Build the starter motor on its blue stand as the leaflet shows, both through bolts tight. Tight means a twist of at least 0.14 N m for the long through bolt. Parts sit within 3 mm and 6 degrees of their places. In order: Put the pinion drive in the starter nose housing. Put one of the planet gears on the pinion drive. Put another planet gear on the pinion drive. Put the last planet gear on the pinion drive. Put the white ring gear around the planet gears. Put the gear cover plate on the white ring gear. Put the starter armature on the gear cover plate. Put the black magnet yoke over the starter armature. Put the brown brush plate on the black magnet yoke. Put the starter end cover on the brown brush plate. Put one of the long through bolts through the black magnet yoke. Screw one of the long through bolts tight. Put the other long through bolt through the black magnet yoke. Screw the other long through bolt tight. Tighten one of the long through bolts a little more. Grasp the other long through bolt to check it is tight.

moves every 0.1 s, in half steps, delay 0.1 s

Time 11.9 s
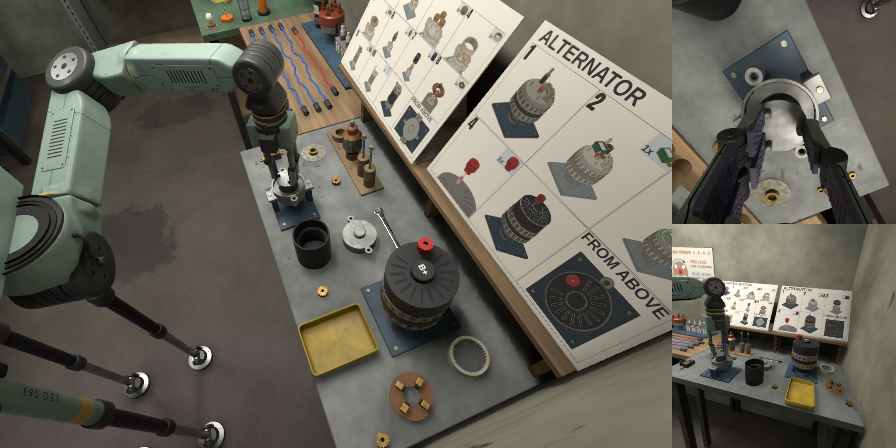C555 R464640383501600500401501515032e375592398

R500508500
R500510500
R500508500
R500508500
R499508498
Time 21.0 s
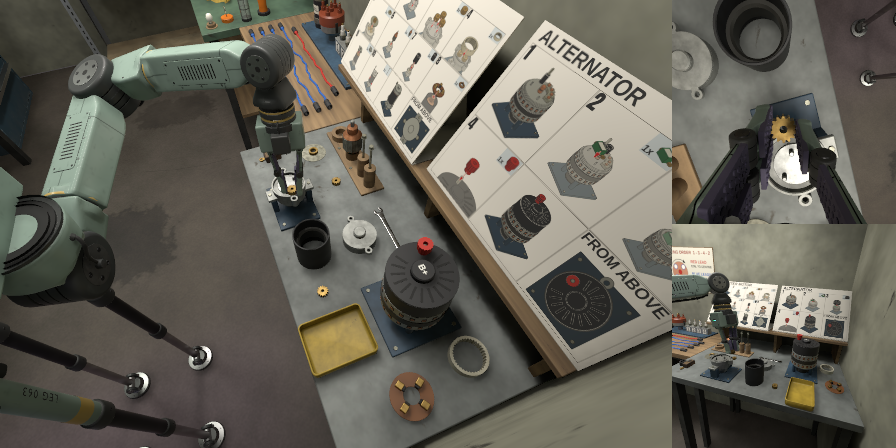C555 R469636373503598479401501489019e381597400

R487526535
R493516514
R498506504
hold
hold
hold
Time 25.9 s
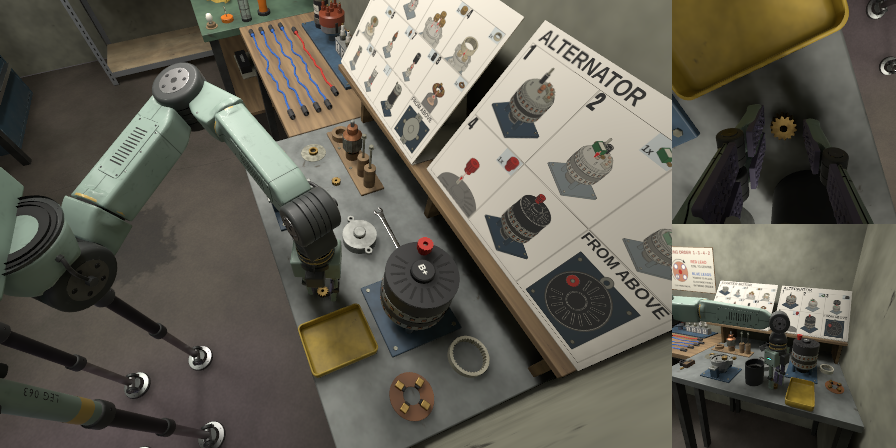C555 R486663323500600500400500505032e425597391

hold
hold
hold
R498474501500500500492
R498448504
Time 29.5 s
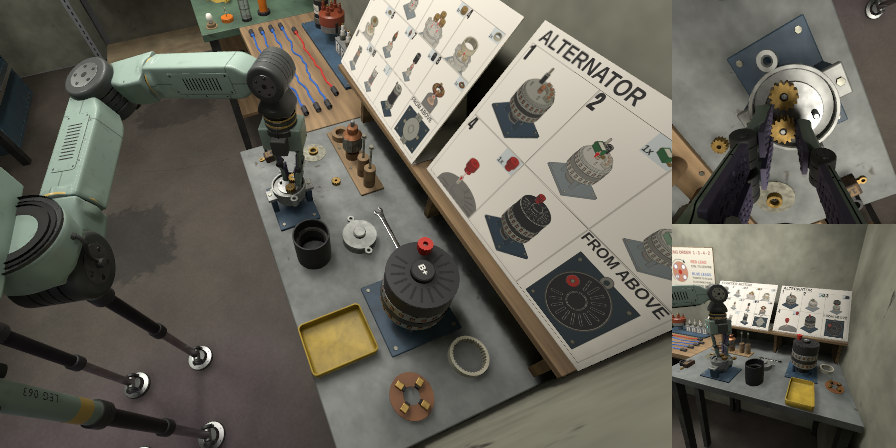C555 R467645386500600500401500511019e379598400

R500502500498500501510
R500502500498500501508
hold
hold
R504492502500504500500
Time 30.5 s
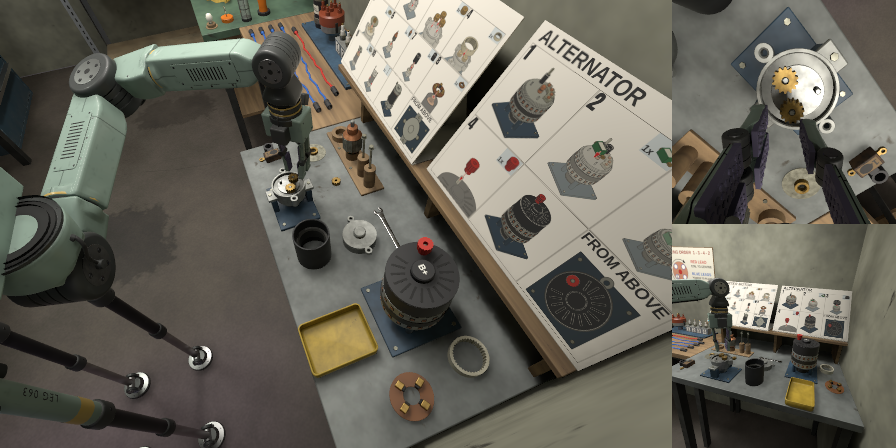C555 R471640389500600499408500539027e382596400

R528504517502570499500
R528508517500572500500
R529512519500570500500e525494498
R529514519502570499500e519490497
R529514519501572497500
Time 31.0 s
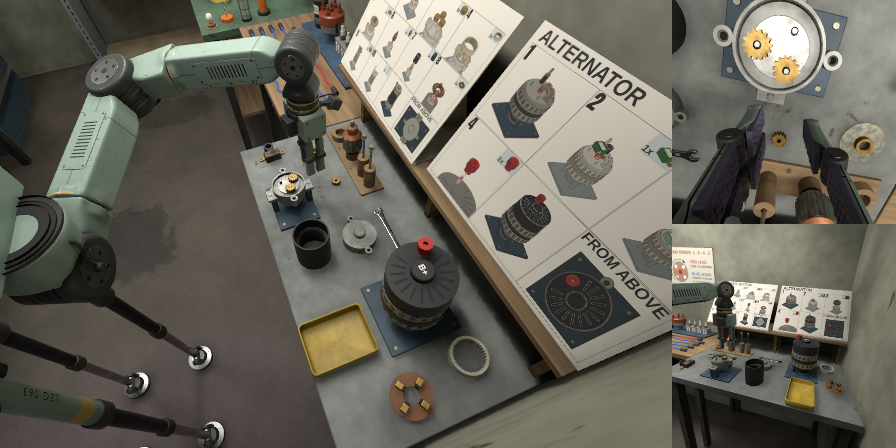C555 R479641394499600499450500587033e390596400

R531518518499572498500
R528524517500570500500
R530530516502572499500
R528534517502570499500
R527542516500564500500
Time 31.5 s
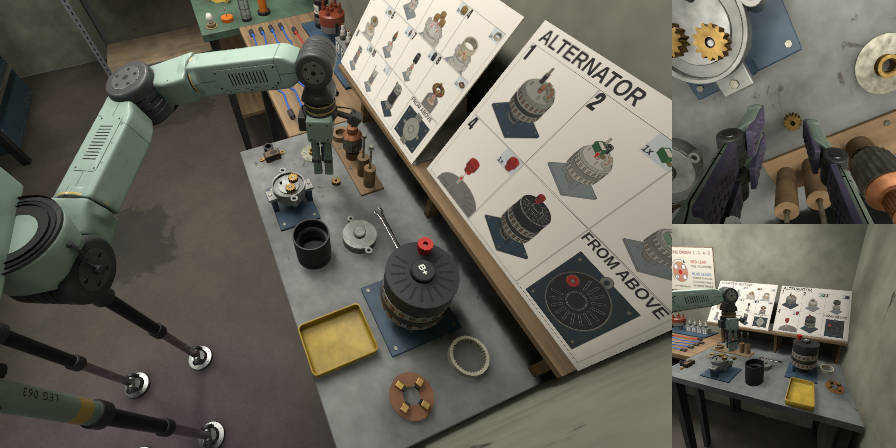C555 R487647398500600500513500599033e397601400

R520544513500550500500
R513542508501532497500
R507530503501516497500
R503514501
hold
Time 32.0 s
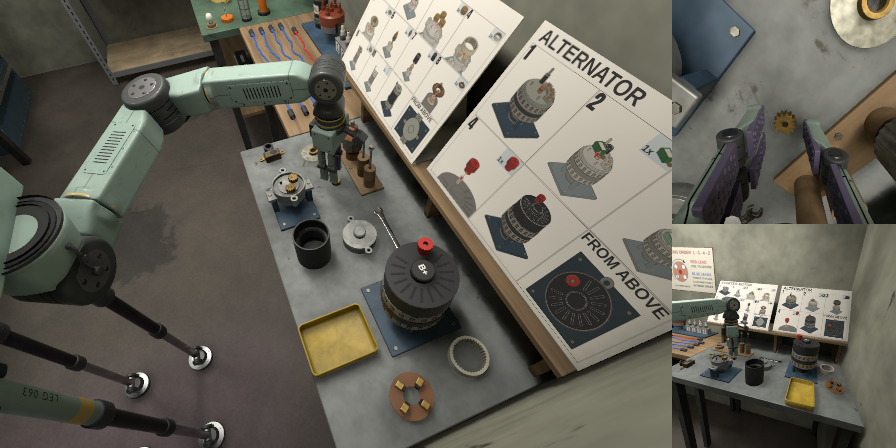C555 R491657400500600499545501589033e401607401

hold
hold
hold
R500514500
R498528501500498500500
R498532501500496500500
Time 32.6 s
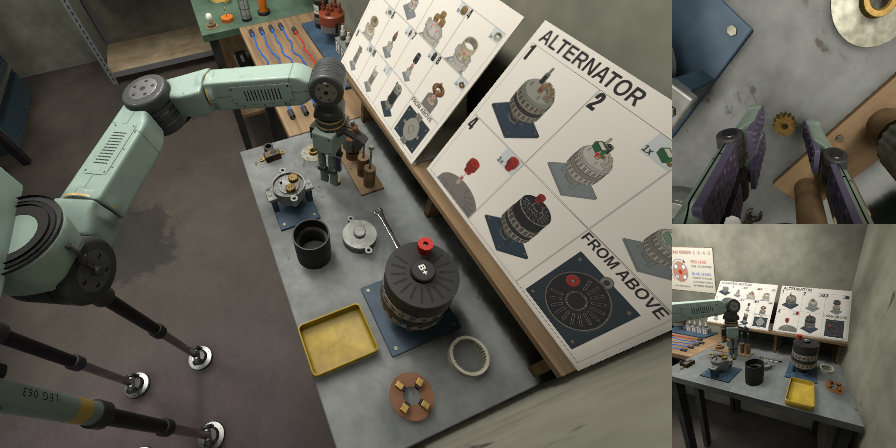C555 R491659400500600500545500589033e401608401

R500524500500498500480
R500514500500502500500
R500506500500504500500
hold
hold
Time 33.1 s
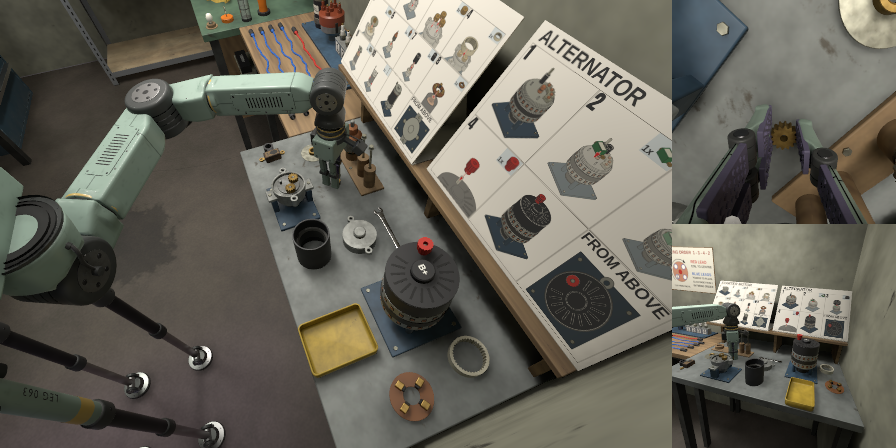C555 R491663401500600500545500589020e400610401

hold
R501500502500502500491
hold
hold
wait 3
R499474498
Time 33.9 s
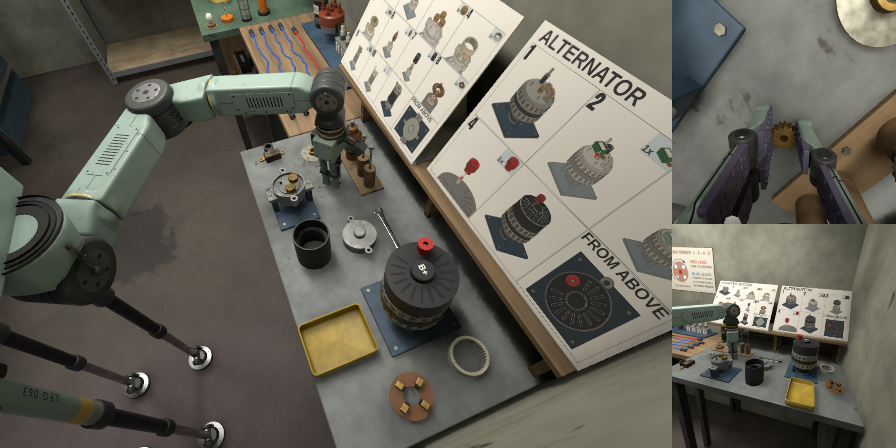C555 R491663401500600500546500589019e401610401

R495448496
R483424492502498499500
R468414485500496500500
R450420475e456446495
R436432465498496501500e440438492
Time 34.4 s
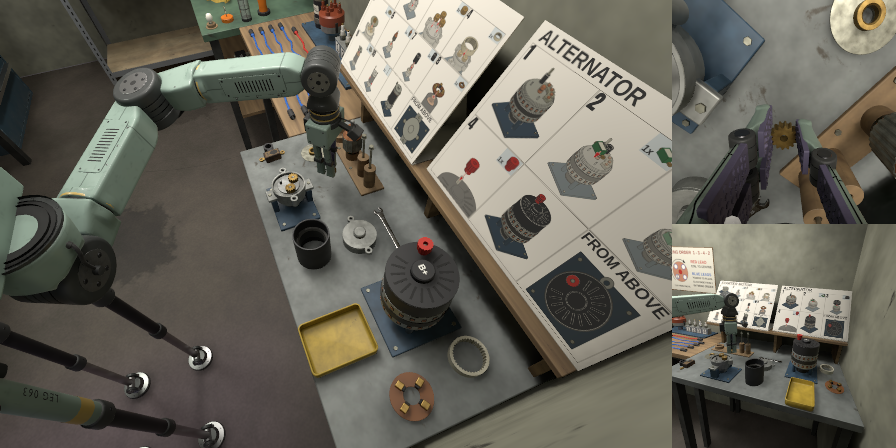C555 R487649399501600500544499590019e398603401

R422450458498494501500
R415468455498494501500
R417488459498494501500
R424502461
R442514471497496502500
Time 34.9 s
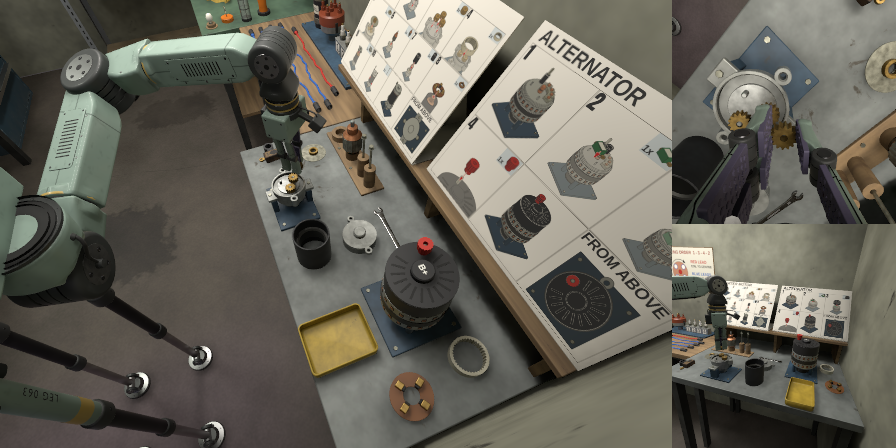C555 R468638389501600501540499592019e379593399

R465520480
R484514491
hold
R500500500
hold
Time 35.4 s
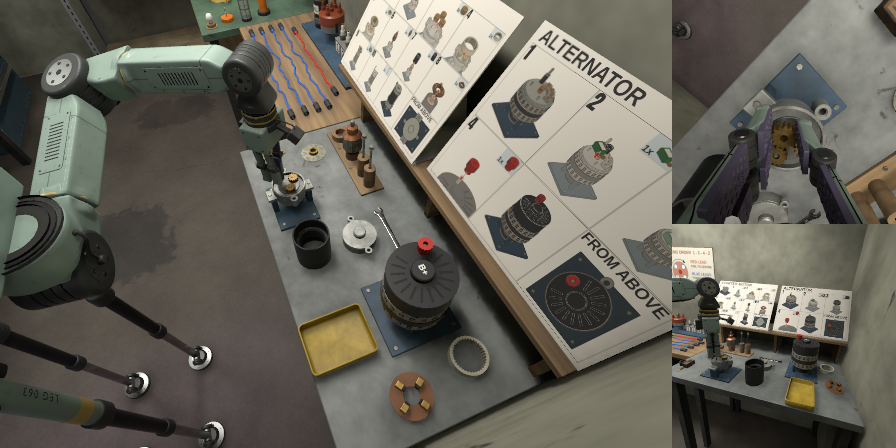C555 R459641384500600499539501592019e371595399

hold
R502504499
R502508499503500501500
R502512499
R500510500
R500510500
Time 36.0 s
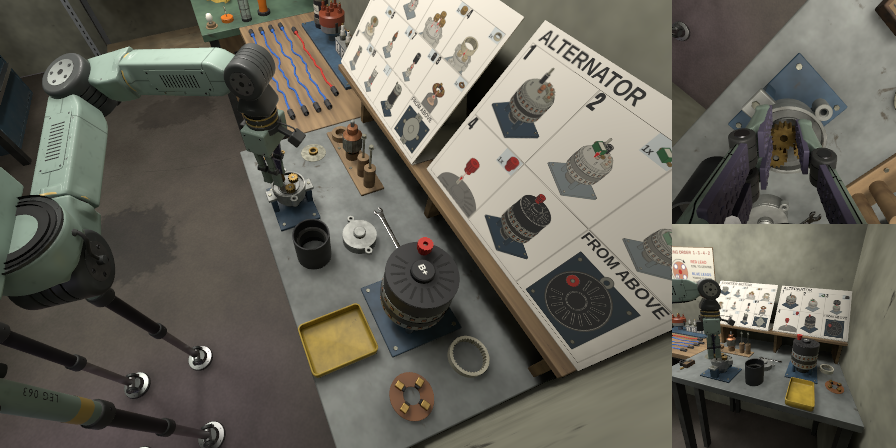C555 R459642384500600501539500592019e371595399

R500510500
R500512500
R500510500
R500506500
hold
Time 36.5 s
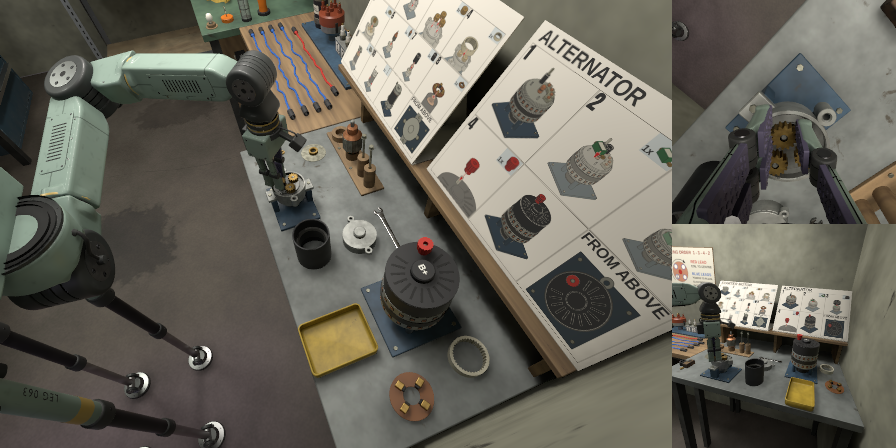C555 R459645384500600500539500592019e371596399

hold
R500502500500500500510
R500502500500500500507
hold
hold
R500488500
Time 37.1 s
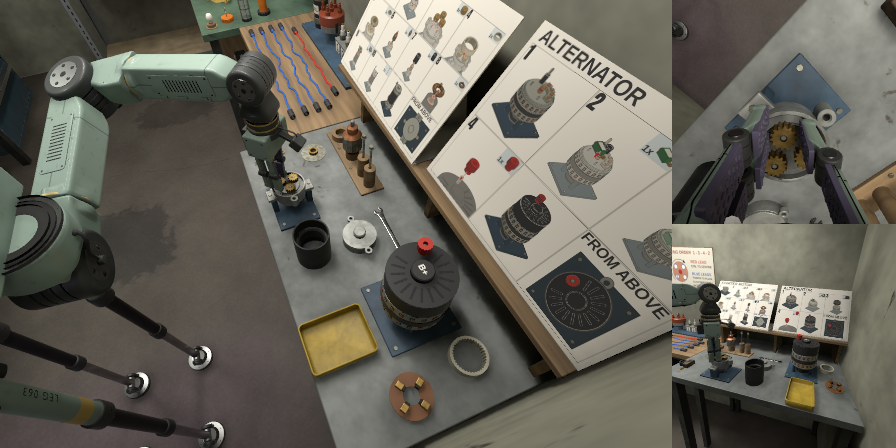C555 R459645384500600500539500592026e371596399

R500462500
R503454491500508500500
R510470475500522500500
R520492453501534502500
R528498431501538504500
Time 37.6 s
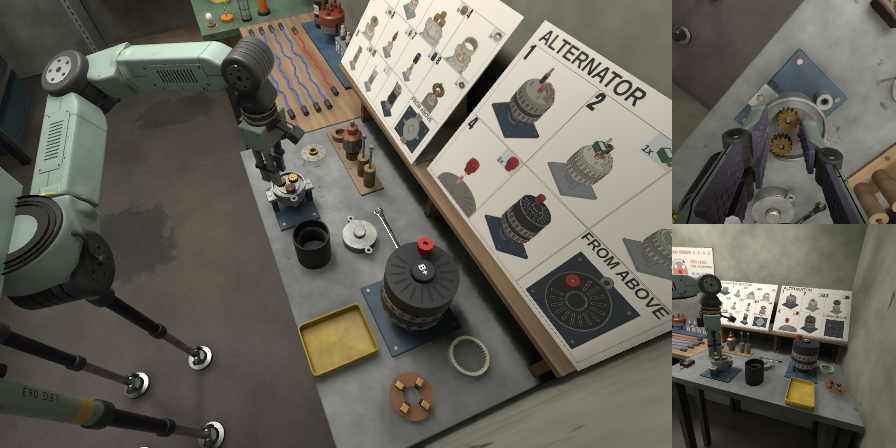C555 R460638382500600500545500589027e373593398

R535496415502538503500
R538496405501538502500
R538498405500538500500
R540498404501538502500
R537500411501536502500
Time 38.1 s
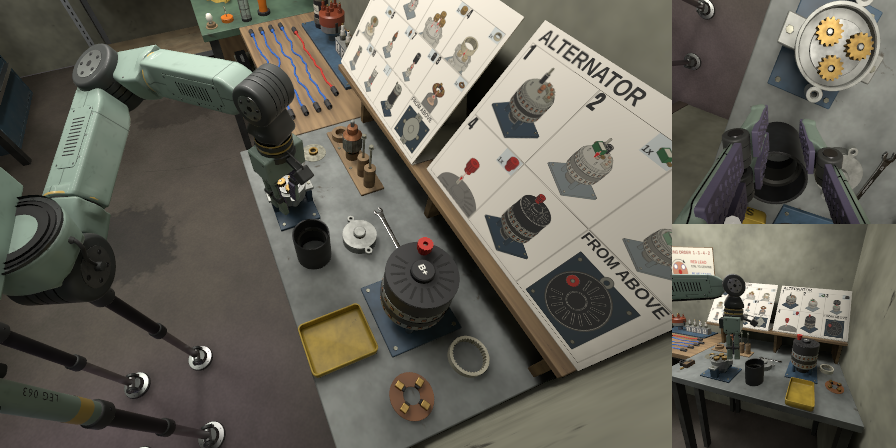C555 R469637360498600502573500568027e390591398

R535500412501538502500
R534504417500536500500
R535506419500538500500
R537508422501536502500
R537510422501536502500
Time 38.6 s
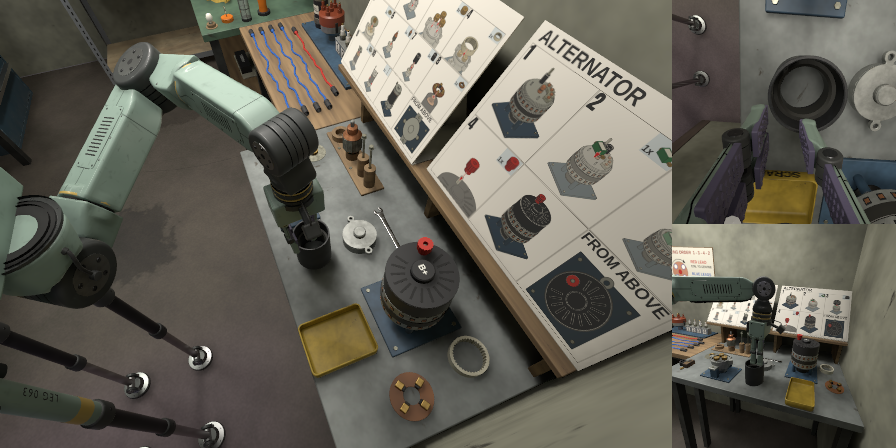C555 R478638337498600505592500539027e412588393

R537512425502536499540
R537514425502538499540
R541516425502538499540
R542518426500536500540
R545518430500536500540
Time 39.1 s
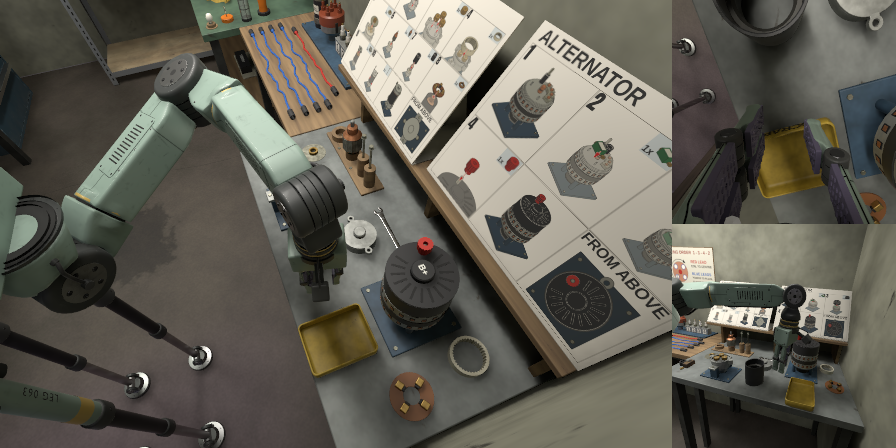C555 R489641316499600508600501506039e434589383

R547518430502538499534
R556518429502538499500
R565520428502536499500
R576522430502530496500
R582522436502522496500
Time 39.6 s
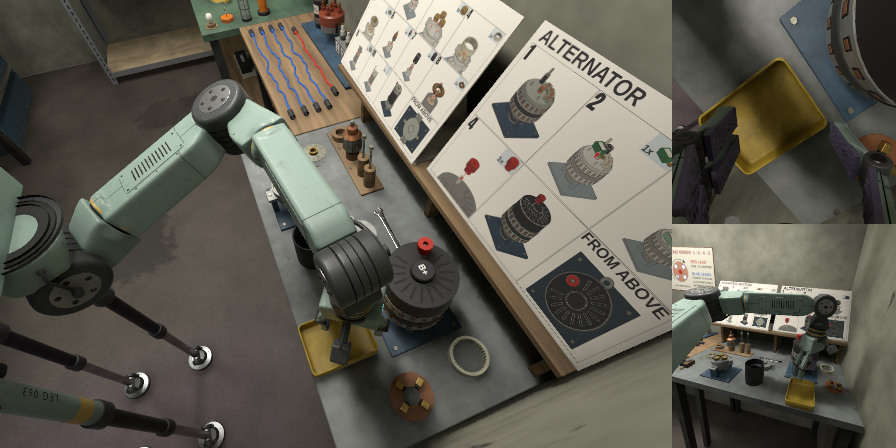C555 R503646297501600509596502472081e452592367

R589522446502516496500
R592520458502510496500
R592518473
R590516484501502497500
R585514499502502496500
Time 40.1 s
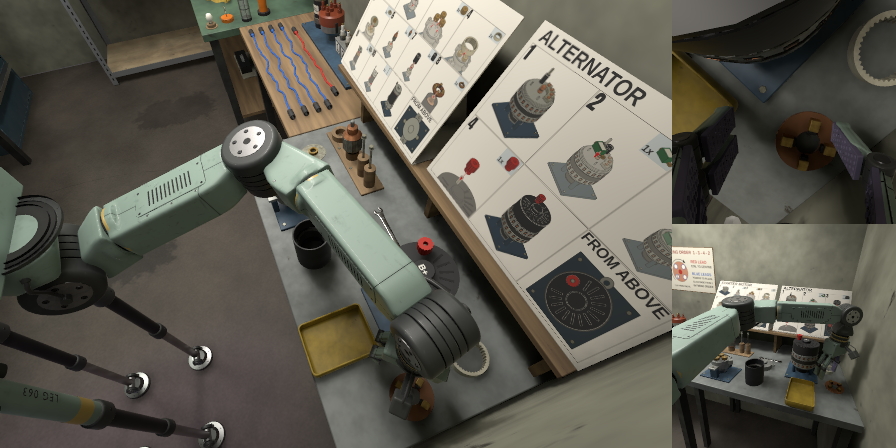C555 R526652284503599511591501459081e466597347

R578510509502502496500
R574510518
R569508524501500497500
R562506528502498496500
R548504526
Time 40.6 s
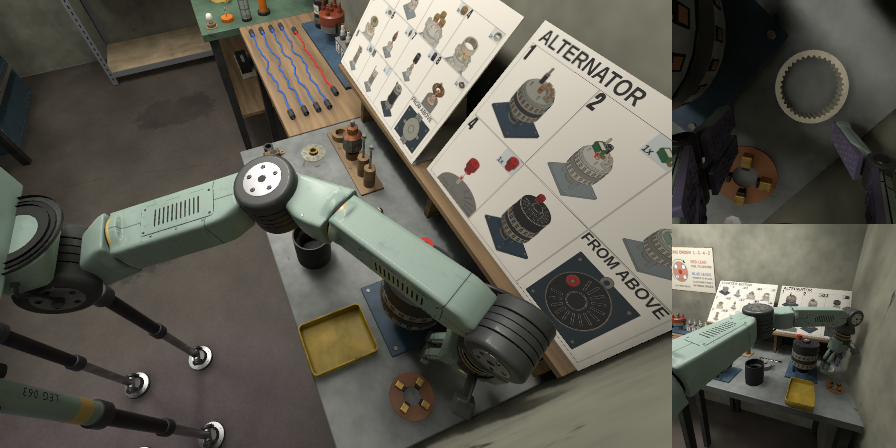C555 R546655286504599512591502458081e471601332

R532502520
hold
R503500505
hold
hold
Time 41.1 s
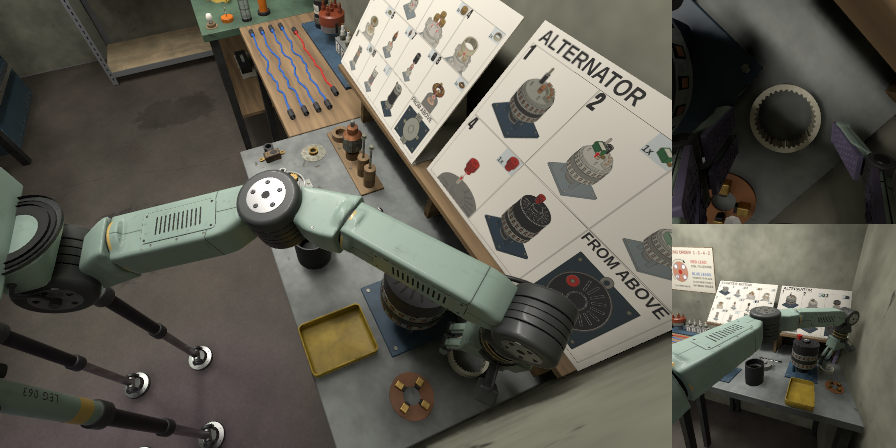C555 R553656290505599513591501459081e473602328

hold
R503514501500496500500
R504528502500494500500
R503532501
R500524500499498498482
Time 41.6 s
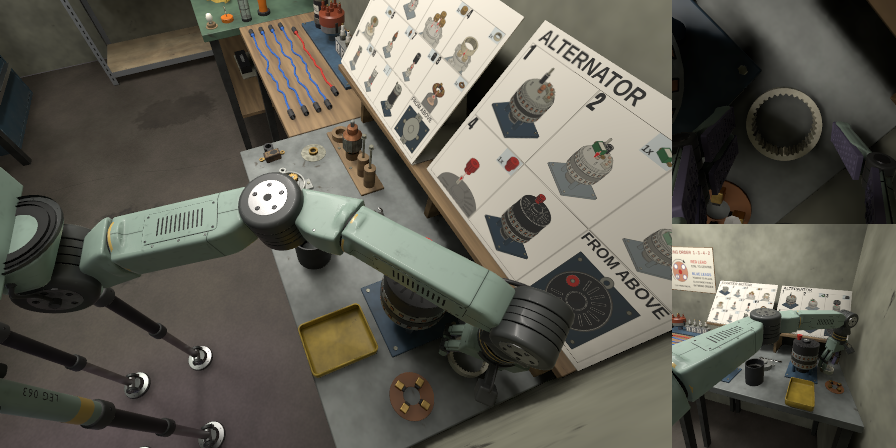C555 R554659290505599513592501461081e473603328

R500514500499502498500
R500506500500504500500
hold
R499500498500502500500
R500500500
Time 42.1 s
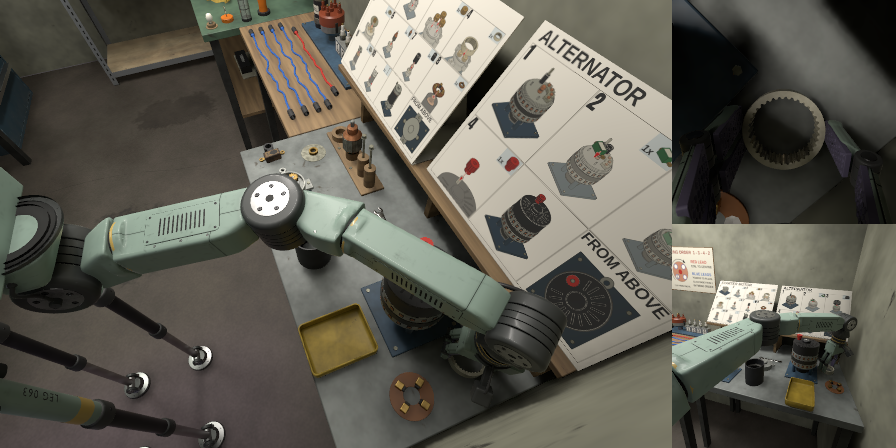C555 R554662290506599513591500460069e473605329

R500500500500500500493
R500500500500500500504
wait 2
R492480496
R480460492
R460456483
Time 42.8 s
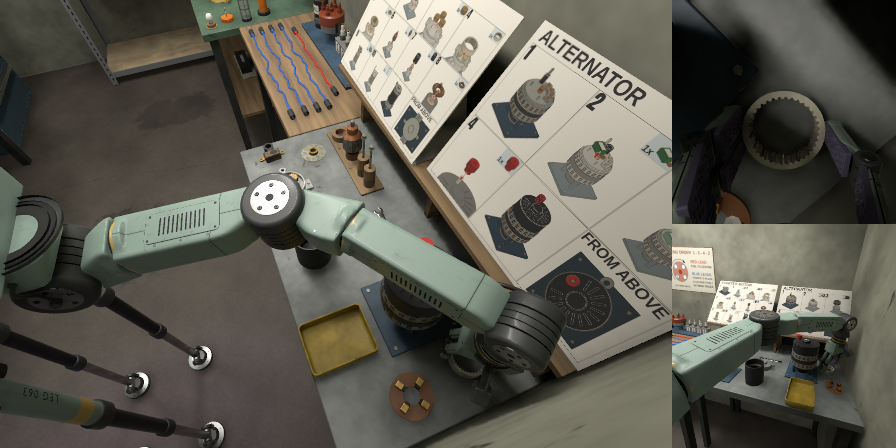C555 R553661290506599513591500459068e473604329

R443468475500502500500
R433478475
R427478481499502503500
R420478488499504503500
R414476497499504503500
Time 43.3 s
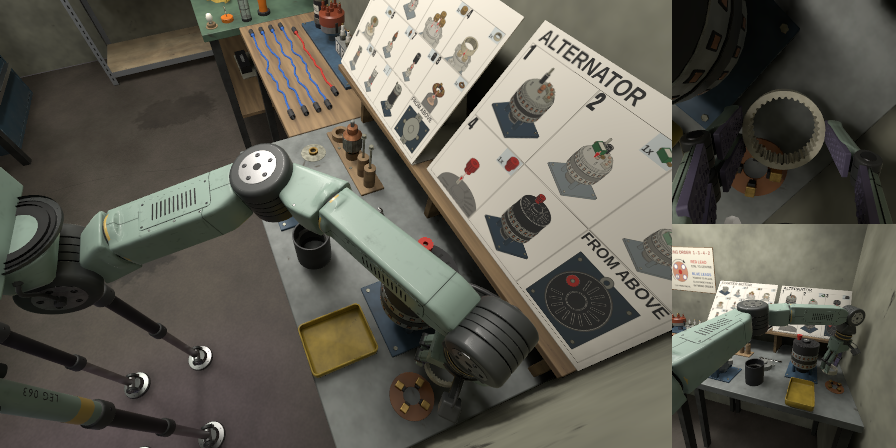C555 R538652284507599513591499458068e469598339

R405476512499504503500
R402476529499504503500
R401476546499504503500
R407476559499504503500e446488581
R412476573499504503500
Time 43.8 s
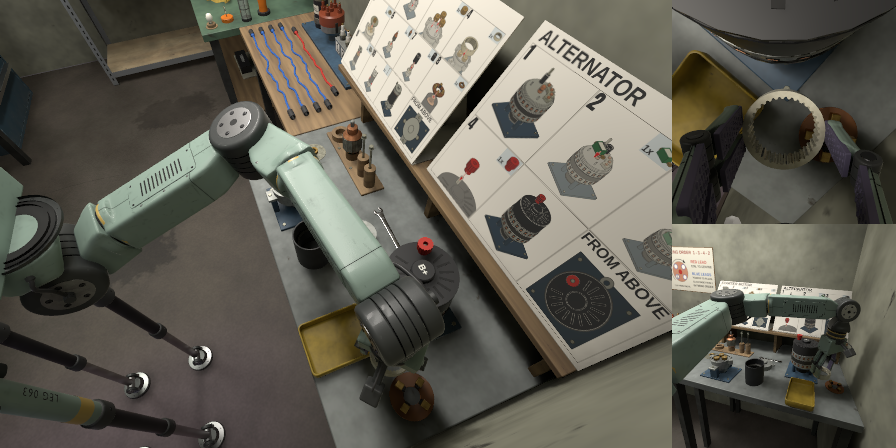C555 R514646289508599513589499454068e459591356

R419478580501504502500
R427478585502504503500
R433476587501504504500
R439478593499504503500
R444480600501504502500
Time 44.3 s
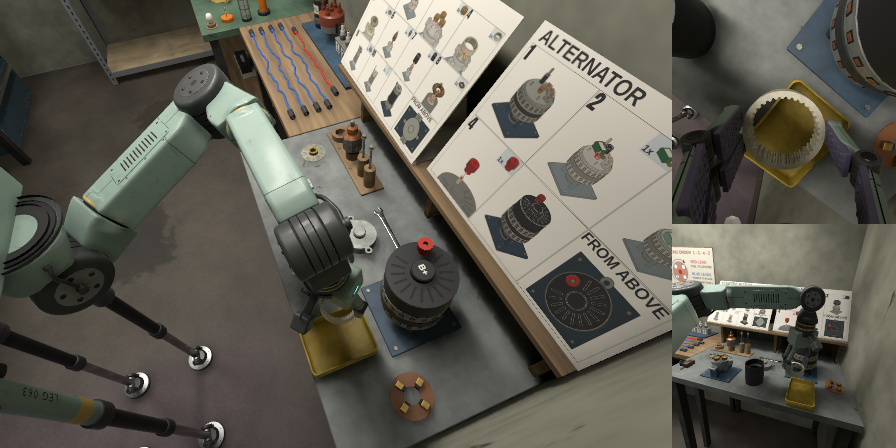C555 R493640310508599512587499451068e440589378

R447482605501504502500
R451484604
R455488609501502502500e388498545
R458492610e386492535
R459496609
